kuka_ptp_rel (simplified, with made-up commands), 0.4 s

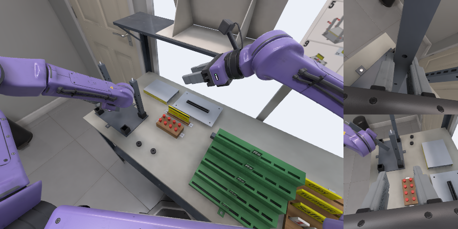R joints 100 51 105 117 -66 -61 -153, 494 -19 390, 41 72 -56, 87 -50 0, 43. L joints 134 29 23 109 -77 -98 22, 535 394 180, 27 80 -54, 89 1 46, 25. Torso joints 739. Base. Head 6 52. Camera 126 7 648, 62 6 -78, 10 -99 0

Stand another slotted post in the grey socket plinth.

R: PTP_REL {A1 -0.04, A2 0.06, A3 0.00, A4 0.05, A5 -0.03, A6 0.04, A7 -0.02}
L: PTP_REL {A1 0.38, A2 4.59, A3 -1.84, A4 -2.96, A5 -10.17, A6 3.58, A7 -21.12}
L: GRIP(1.4)
